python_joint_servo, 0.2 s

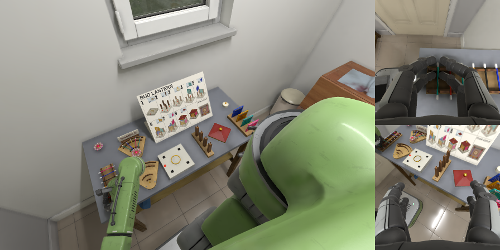R joints 88 -41 92 53 153 164 97, 253 -457 211, 63 35 -69, 48 -88 -1, 126, tips 18 -74 147, 18 74 147, -18 74 147, -18 -74 147. L joints -33 -12 44 57 96 134 -25, 425 136 34, 6 61 -79, 100 -7 2, 6, tips 18 11 147, 18 -11 147, -18 -11 146, -18 11 147. Torso joints 752. Base. Camera 93 -43 811, 51 -34 -79, -56 -83 0
right.servo_j([1.529, -0.722, 1.600, 0.922, 2.663, 2.861, 1.696])
right.gripper.move(0.126)
right.move_thumb(0.018, -0.074, 0.147)
right.move_index(0.018, 0.074, 0.147)
right.move_middle(-0.018, 0.074, 0.147)
right.move_ring(-0.018, -0.074, 0.147)
left.servo_j([-0.572, -0.201, 0.773, 0.994, 1.674, 2.344, -0.443])
left.gripper.move(0.006)
left.move_thumb(0.018, 0.011, 0.147)
left.move_index(0.018, -0.011, 0.147)
left.move_middle(-0.018, -0.011, 0.146)
left.move_ring(-0.018, 0.011, 0.147)
torso.move(0.752)
base.move(0.000, 0.000, 0.000)

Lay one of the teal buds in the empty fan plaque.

right.servo_j([1.528, -0.722, 1.599, 0.923, 2.664, 2.861, 1.697])
left.servo_j([-0.572, -0.200, 0.770, 0.993, 1.677, 2.342, -0.440])
left.gripper.move(0.000)
left.move_thumb(0.018, 0.006, 0.147)
left.move_index(0.018, -0.006, 0.147)
left.move_middle(-0.018, -0.007, 0.146)
left.move_ring(-0.018, 0.006, 0.147)
